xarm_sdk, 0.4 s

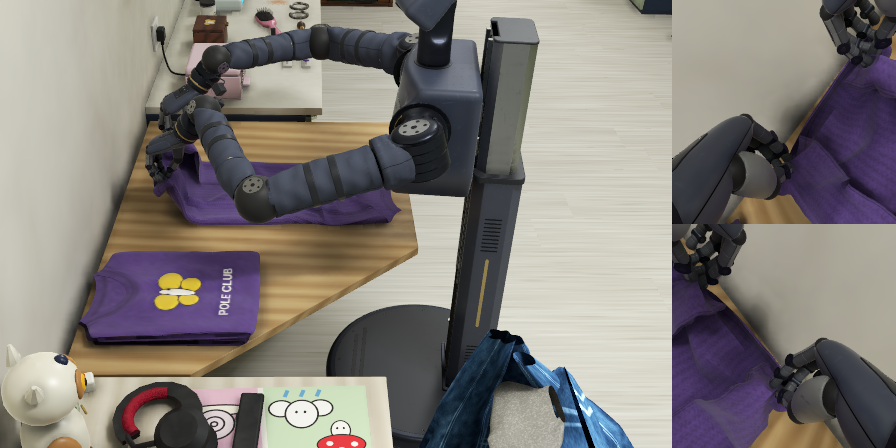R 672 -170 834, 7 -3 -100, 89 44 5, 0, tips 15 47 121, 26 55 125, 4 57 125, -12 52 122, -28 53 109. L 651 16 834, 6 4 -100, -97 24 -5, 0, tips 15 -48 121, 19 -60 126, 4 -55 124, -12 -52 122, -28 -53 109. Base. Camera 123 1641 1859, 6 -82 -57, -100 -9 2
right.set_servo_cartesian([672.3, -170.2, 834.2, 177.1, 3.3, 116.3])
right.set_gripper_position(0)
right.move_thumb(14.8, 47.4, 120.8)
right.move_index(26.3, 54.8, 124.7)
right.move_middle(3.9, 57.3, 125.0)
right.move_ring(-12.5, 51.7, 122.0)
right.move_little(-28.0, 53.2, 109.4)
left.set_servo_cartesian([650.8, 16.1, 833.7, -177.1, 3.2, -103.9])
left.set_gripper_position(0)
left.move_thumb(15.1, -47.5, 120.8)
left.move_index(19.3, -60.1, 125.9)
left.move_middle(3.5, -55.5, 124.3)
left.move_ring(-12.1, -51.5, 121.6)
left.move_little(-27.8, -53.1, 109.3)
base.move(0.0, 0.0, 0.0)

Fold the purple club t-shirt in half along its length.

right.set_servo_cartesian([644.9, -173.4, 858.7, 174.8, 4.2, 116.1])
right.move_thumb(19.4, 71.4, 107.1)
right.move_index(20.1, 38.4, 116.9)
right.move_middle(4.5, 47.6, 120.5)
right.move_ring(-12.5, 52.3, 121.9)
right.move_little(-27.9, 53.2, 109.4)
left.set_servo_cartesian([623.7, 13.1, 858.6, -174.9, 4.4, -103.7])
left.move_thumb(19.2, -72.1, 106.8)
left.move_index(19.7, -37.9, 116.6)
left.move_middle(4.2, -47.9, 120.4)
left.move_ring(-12.1, -52.3, 121.6)
left.move_little(-27.7, -53.5, 109.3)
